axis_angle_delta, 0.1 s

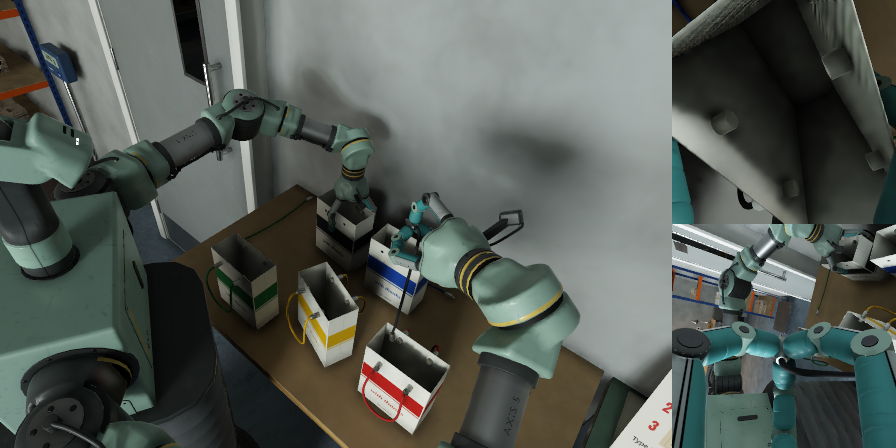R 519 -89 1371, 0 94 -35, -9 -34 -93, 6, tips 0 -12 133, 8 4 132, -11 6 132. L 614 332 996, 0 0 -100, -92 -39 0, 102, tips 0 62 147, 50 -29 147, -49 -29 147. Base. Camera 224 -480 1801, 29 67 -68, 94 -35 6

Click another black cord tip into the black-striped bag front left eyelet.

right position: 0.0 0.0 0.0; gripper: 0.8; thumb: 0.0 1.8 -1.4; index: -2.2 -1.2 -2.2; middle: 2.3 -1.4 -2.2
left position: 0.0 0.0 0.0; gripper: 10.0; thumb: 0.0 0.1 0.0; index: 0.1 0.0 0.0; middle: 0.4 0.2 0.0
base: 0.0 0.0 0.0
